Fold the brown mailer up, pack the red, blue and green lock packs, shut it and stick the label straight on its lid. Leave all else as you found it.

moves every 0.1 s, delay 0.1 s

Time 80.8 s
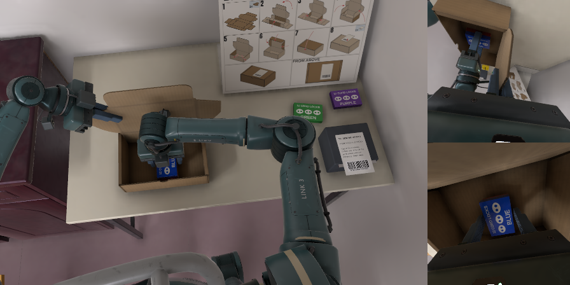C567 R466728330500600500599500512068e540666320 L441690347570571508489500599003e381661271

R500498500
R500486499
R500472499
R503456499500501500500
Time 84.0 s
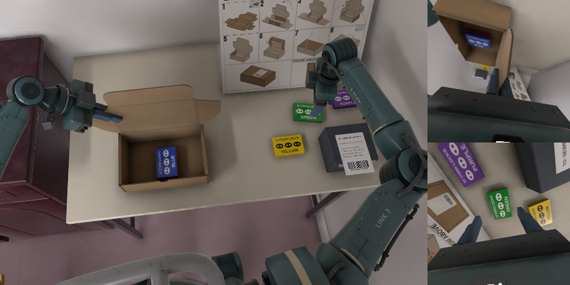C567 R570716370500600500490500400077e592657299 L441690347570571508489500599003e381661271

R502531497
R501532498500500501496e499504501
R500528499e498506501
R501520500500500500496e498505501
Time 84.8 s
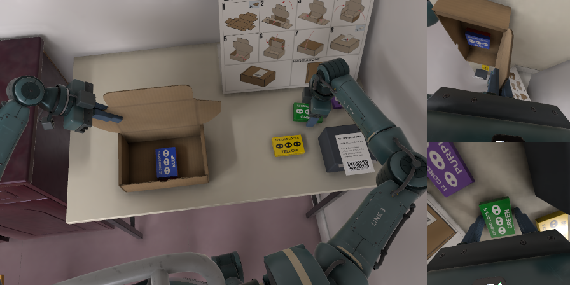C567 R571733369500600500490500400065e592661298 L441690347570571508489500599003e381661271

hold
R500500500500500500496
hold
R500500500500500500496
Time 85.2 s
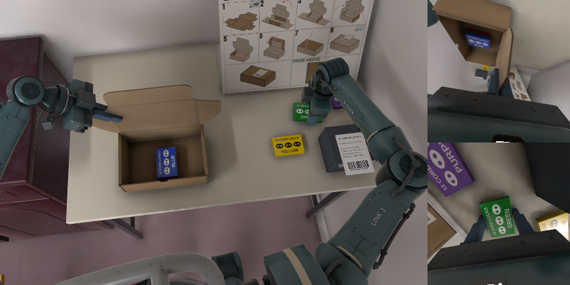C567 R571733369500600500490500400057e591661299 L441690347570571508489500599003e381661271

hold
R500501500500500500496
hold
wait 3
R500486501500500500506
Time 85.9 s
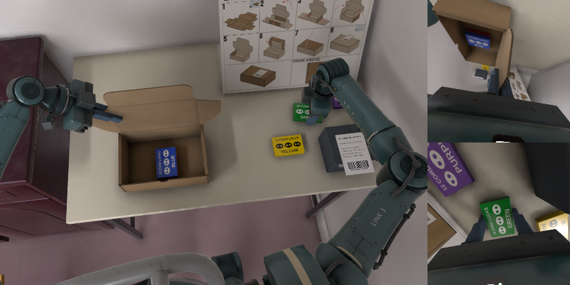C567 R571733369500600500490500400055e592661298 L441690347570571508489500599003e381661271

R500469500
R497451498500498500500
R491445494500493500500
R475455483500481500500
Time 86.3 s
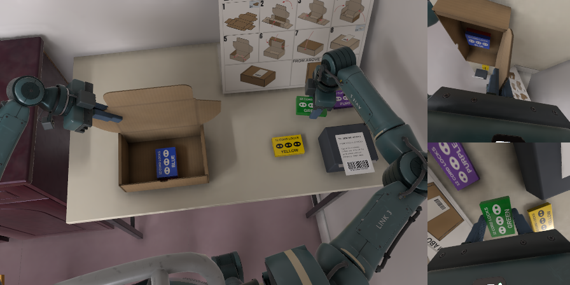C567 R570718368500600500493500400054e593658297 L441690347570571508489500599003e381661271

R459473471500469499500
R449488464500462499500
R446495462500460500500
R445498461499459500500
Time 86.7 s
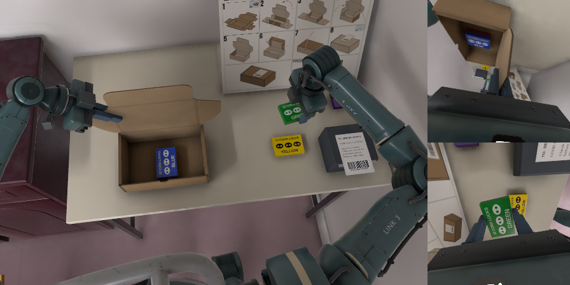C567 R553707356500600501536501407054e596654295 L441690347570571508489500599003e381661271

R444499462499458500500
R443499462499458500500e486499515
R443499463500459500500e482499518
R440498468500463500500e475499524
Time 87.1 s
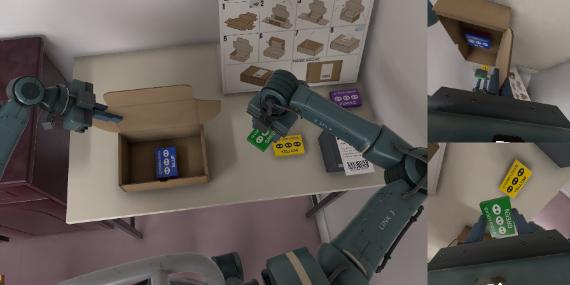C567 R530706340500600500582500443054e593655298 L441690347570571508489500599003e381661271

R437499474499468500500
R433500483499475500500
R431500491499480501500
R430500496500484501500
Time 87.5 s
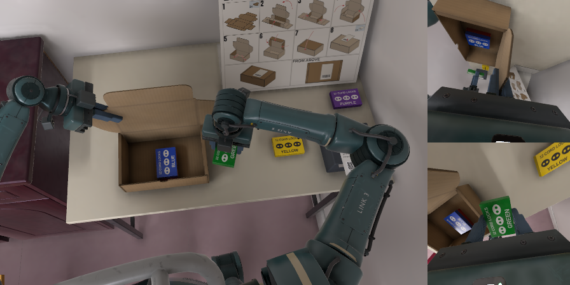C567 R503706330501600500599499483054e578655310 L441690347570571508489500599003e381661271

R431501497500485501500
R431505498500486500500
R436511499500487500500
R456528500500491501500
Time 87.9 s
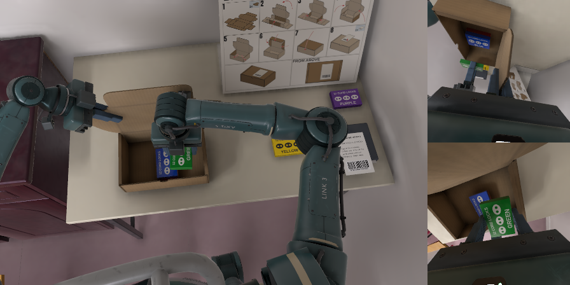C567 R474707329501600500600499505054e552656320 L441690347570571508489500599003e381661271

R478543501500495501500
R494542503
R498530502
R500515502
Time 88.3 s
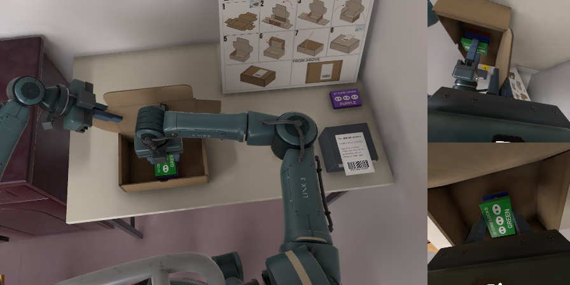C567 R466722329500600499599500512054e540663321 L441690347570571508489500599003e381661271

R500505501
hold
R501501500
R501501500500500500518
L500506500
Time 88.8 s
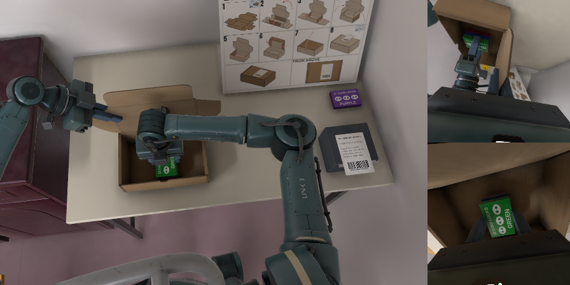C567 R466724329500600500599500512054e540665320 L441690347570571508489500599003e381661271

R500498500
R500486500
R501472500500501500496
R506459500499504502500
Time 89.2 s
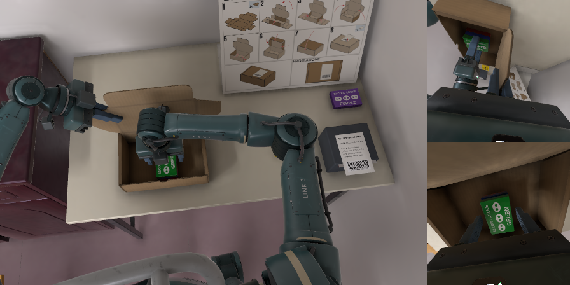C567 R466721329500600500599500512071e540664321 L441690347570571508489500599003e381661271

R515453501498509505487
R531463504496517511500
R546478507494526516482
R554488509493530519500
